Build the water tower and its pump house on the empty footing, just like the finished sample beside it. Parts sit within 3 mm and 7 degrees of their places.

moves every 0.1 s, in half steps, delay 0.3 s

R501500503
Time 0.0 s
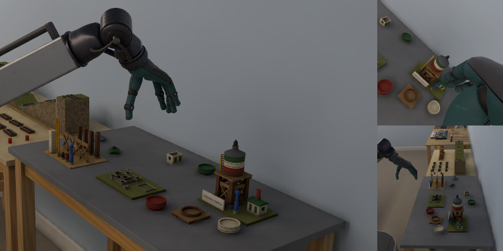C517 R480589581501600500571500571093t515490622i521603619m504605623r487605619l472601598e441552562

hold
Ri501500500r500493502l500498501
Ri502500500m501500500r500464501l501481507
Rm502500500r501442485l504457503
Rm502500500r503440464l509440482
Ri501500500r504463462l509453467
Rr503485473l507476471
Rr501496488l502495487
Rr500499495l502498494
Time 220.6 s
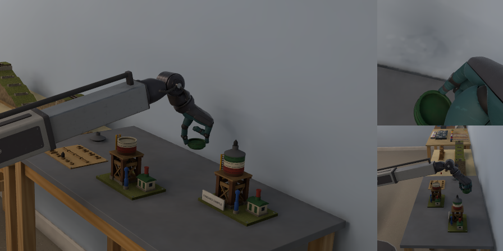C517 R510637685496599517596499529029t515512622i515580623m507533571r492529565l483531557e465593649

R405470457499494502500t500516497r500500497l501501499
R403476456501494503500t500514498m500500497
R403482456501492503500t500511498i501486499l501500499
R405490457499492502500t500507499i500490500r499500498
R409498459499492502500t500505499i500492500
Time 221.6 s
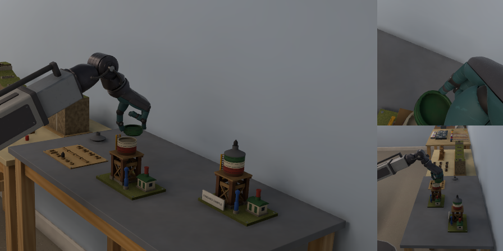C517 R463625664494598516592499540029t515511622i514579623m507533571r492529565l483531558e423587626

Rt500508499i501489500m500500498
Rt500504499i501492500
R503504499t500503500i501493500m500500502r499500500l501500502
R504508500t500508499i501490500m500500504r499500501l501501503
R504510502t500514498i501485499m500500502r499500500l501500502
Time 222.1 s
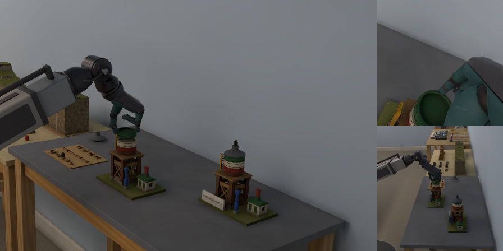C517 R461626663493598516591500541029t515512622i515579623m507533571r492529565l483530558e423588626

R502510501i501484499m500500499r500500498l501500500
R502510501t501516497i501484498m500500497r500500497
R503510499i501484498r500500497l500500499
R503508499t501515497m500500498
R502508501t501511498i502486499r500500498
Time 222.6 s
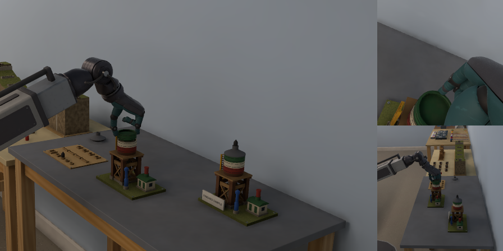C517 R461628663493598516591500541029t514512622i515579623m507533573r492529566l483531559e423589626

Rt501507499i502489500
Rt500505499i501491500l501501500
Rt500503500i500493500m500500502r499500500l501501502
Rt500505499i500491499m500500504r499500502l501500504
Rt500511498i501486499m500500503r500500501l501500503
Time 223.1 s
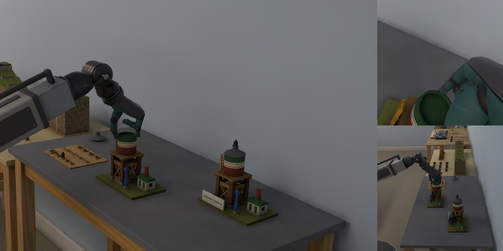C517 R461630663493598516591500541029t515512622i515580623m507533570r492529564l483531557e423591626

Rt500506499i501493500m499500500r500500499l501500500
Rt500500501i500501500m500500497l500500498
Rt500499500
Rt500499500i500501500
Ri500501500
Rt500499500i500501500
Rt500495500i500505500m500500501l500500501
Rt500492499i500508499m500501508r500501506l501500505
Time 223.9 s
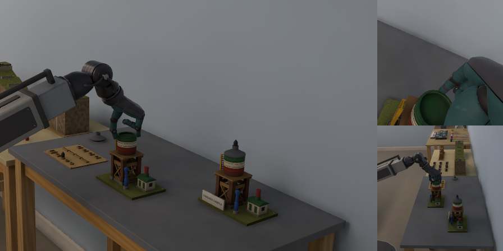C517 R461630663493598516591500541032t515510622i515582623m507533570r492529565l482531557e423591626

Ri500508499m499501511r500501507l500501509
Rt500497500m499502511r500501505l500501505
Rm499503508r499501503l501500505
Rm500503505r499501503l501500505
Rm500502503l500501506
Rr500501503l500502504
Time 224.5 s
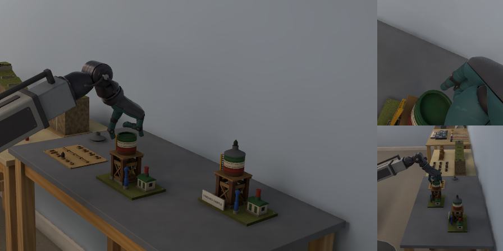C517 R461630663493598516591500541045t515503622i515591622m506535583r492530572l482531565e423591626

Rm500500501r500500502l500501502
Rl501501502
Rr500500501
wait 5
R503502499
hold
hold
R502500501
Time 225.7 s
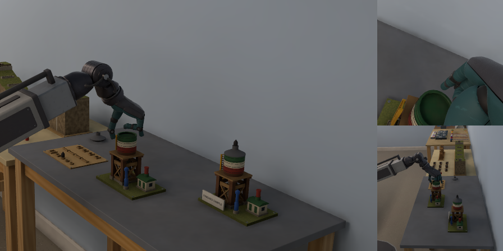C517 R461630663493598516591500541046t515503622i515591622m506536586r491532578l482532570e423591626

R502498501t500501500i500498501
R502486501t500505500i500495501
R500474504t500508500i500492501
R490468533500496500500t500510500i500490501
R479470566498492499500t500509500i500489501
R469482590496490498500i500495500
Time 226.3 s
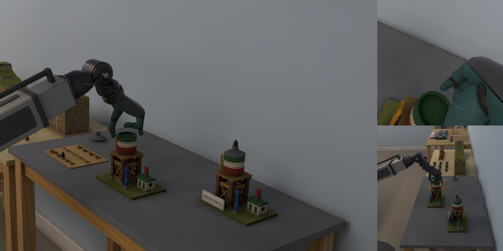C517 R461628664493598516591500541039t515507622i515586623m506536586r491532578l482532570e423589626

R465496597496490495500t500505500i500497500
R464506601497490496500t500505500i500496500
R465510601496490498500t500498500i500505500
R466512600496488498500t501507498i501493499m500500499r500499498l500500499
R465514597496488498500t500498500i500497500m500500501r500499500l500501500
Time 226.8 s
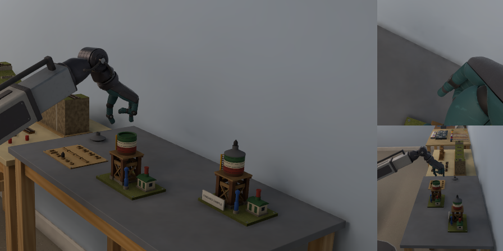C517 R453624686494599512588499548023t515518622i515576623m506536586r491532578l482532570e418585646

R464516599497490496500t500501500i500501500m500500501l500500501
R465518597497490496500t499501501i499502500
R465522597496490498500t500503500i500499500
R466524595498490499500l501500500
R467528598499488497500r500500499
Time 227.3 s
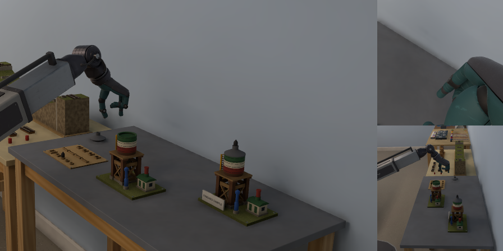C517 R444627710496600508583499556022t515519622i515576623m506536587r491531578l481532571e413586665

R468530596497488496500
R467532593496490498500
R467536593496490498500
R469542590499490497500
R469548585499490497500
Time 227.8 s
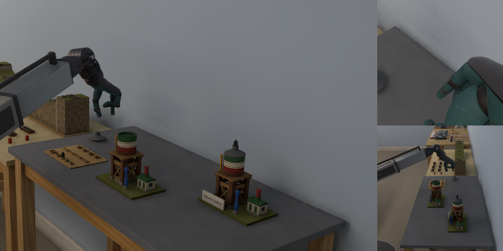C517 R434636738497600503577500564018t515522622i515573623m506536587r492531578l482532571e406593694

R471556577499492497500
R477564567498494499500
R486560545498496499500
R493548521
R499528506
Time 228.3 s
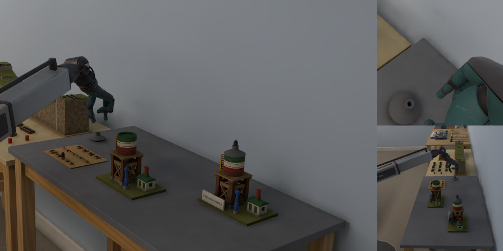C517 R425650760500600500571500570018t515522622i515573623m506536587r492531578l482532571e400604714

R500508500502498501500
hold
R504498497500500500500
hold
R503500499t500501500i500493500
